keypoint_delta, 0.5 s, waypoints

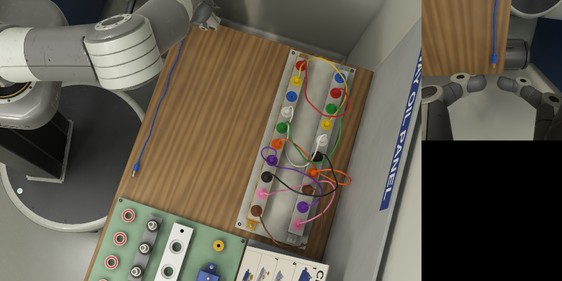R -54 1321 635, -6 99 13, -94 -10 33, 15, tips 0 -20 158, 30 124 157, 0 18 160, -30 125 157. Base. Camera 1408, 0 97 23, 100 0 0

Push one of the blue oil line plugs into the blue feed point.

R495506520490500502499500498t500500500i500500500m500500500r500499500 B500500500
